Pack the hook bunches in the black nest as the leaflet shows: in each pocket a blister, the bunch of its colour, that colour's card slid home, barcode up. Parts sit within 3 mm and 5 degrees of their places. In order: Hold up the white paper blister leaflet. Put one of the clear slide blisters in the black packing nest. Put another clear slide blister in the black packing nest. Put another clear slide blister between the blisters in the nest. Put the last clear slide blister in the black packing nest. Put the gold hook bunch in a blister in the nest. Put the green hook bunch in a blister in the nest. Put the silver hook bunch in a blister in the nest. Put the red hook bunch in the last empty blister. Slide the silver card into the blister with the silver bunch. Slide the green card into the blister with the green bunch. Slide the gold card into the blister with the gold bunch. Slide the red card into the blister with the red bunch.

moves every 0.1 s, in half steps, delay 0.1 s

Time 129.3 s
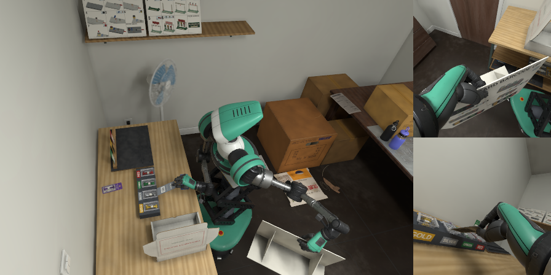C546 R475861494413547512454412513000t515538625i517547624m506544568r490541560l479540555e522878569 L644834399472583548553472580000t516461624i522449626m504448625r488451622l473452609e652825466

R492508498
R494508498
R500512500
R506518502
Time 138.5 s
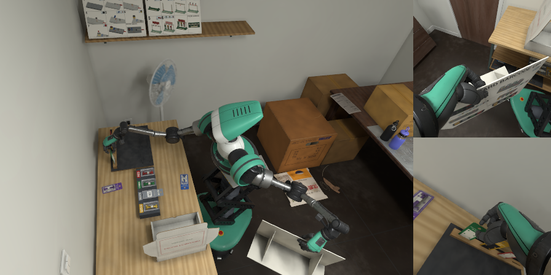C546 R366857551496600497403495476005t515533625i515563625m506544575r490540566l479539560e467841581 L644834399472583548553472580000t515461624i521449625m505448625r488451622l473452609e652825466

Rt500505500i500496500
Rt500505500i501495500
Rt500505500i501495500
Rt500505500i501495500
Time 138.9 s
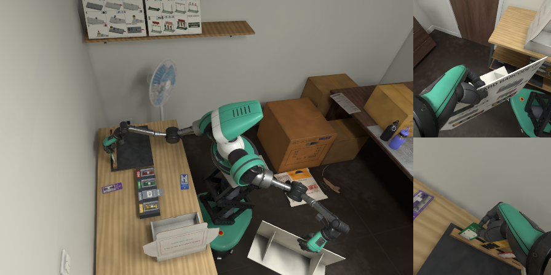C546 R366857551496600497403495476000t515538625i516558625m506544575r490540566l479539560e467841581 L644834399472583548553472580000t515461624i520449625m505448625r488451622l473452609e652825466

Ri500495500
Rt500501500i500495500
Rt500505498i500496498m500500499r500500499l500500499
Ri501497498m500500497r500500497l500500498
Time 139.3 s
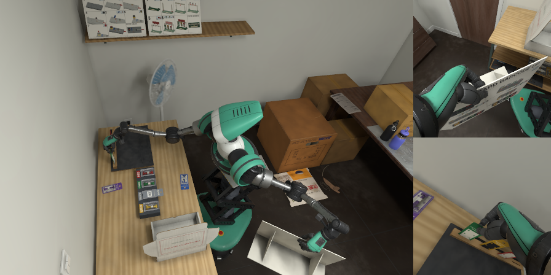C546 R366857551496600497403495476000t515541625i516554626m506544575r490540566l479539560e467841581 L644834399472583548553472580000t515461624i520449625m505448625r488451622l473452609e652825466

Rt501509498i501496498l500500497
Rt501509498m500500497r500500497
R500496500i500498499m500500497l500500498
R498476500m500500497r499501498
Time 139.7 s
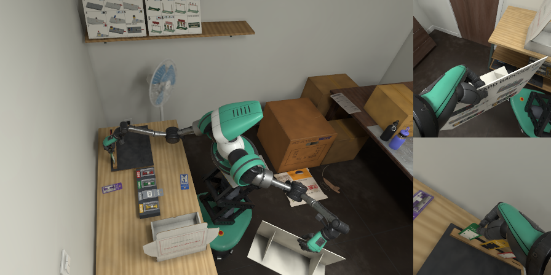C546 R366857552496600497403495476000t515540625i517551625m506544571r491540563l479540557e467841581 L644834399472583548553472580000t515461624i520449625m505448625r488451622l473452609e652825466

R500454498
R521442481498500508500
R544444460497502516500
R569464437495502522500
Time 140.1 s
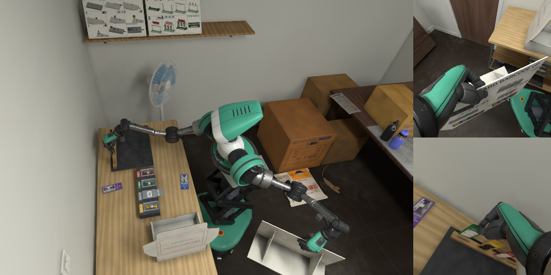C546 R369847548491600496403491477000t515541625i517551625m506544569r490541561l479540556e467840581 L644833399472583548553472580000t515461624i520449625m505448625r488451622l473452609e652825466

R588482422493502526500
R600498420491504526500
R607502429491504528500
R615506439491504530500
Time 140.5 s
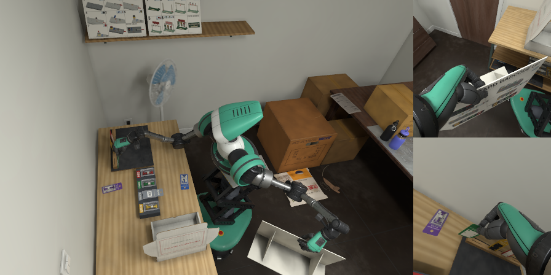C546 R385843535474596492406473480000t515541625i517551625m506544569r490541561l479540556e477855581 L644834399472583548553472580000t515461624i520449625m505448625r488451622l473452609e652825466

R620508449491504532500
R624510460491502532500 Li499519490r500504497
R626510468491502532500
R627512474491504532500
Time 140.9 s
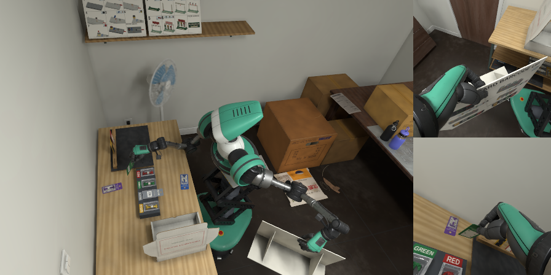C546 R413845523449585486416448485000t515541625i517551625m506544569r490541561l479540556e496870585 L644834399472583548553472580000t515461624i520448625m505448625r488451621l473452609e652825466

R629512480493504532500e612532539
R629512484493504532500e612518547 Lr501503498
R629514488491504530500e612506551
R625516488491504530500e604494551
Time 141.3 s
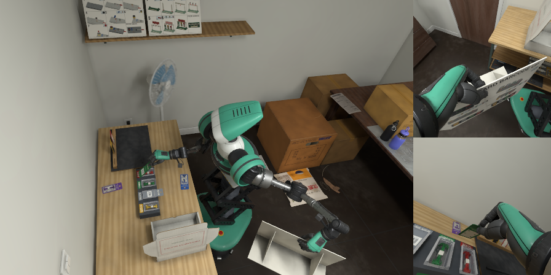C546 R437846519432572483429430491000t515541625i517551625m506544569r490541561l479540556e520877593 L644834399472583548553472580000t515461624i520448625m505448625r488451621l473452609e652825466

R621518487493502528500e586484550 Li499519491m500502499r500502499
R609522487495502524500e562480543
R589526488495502518500e539484532
R557532489497500512500
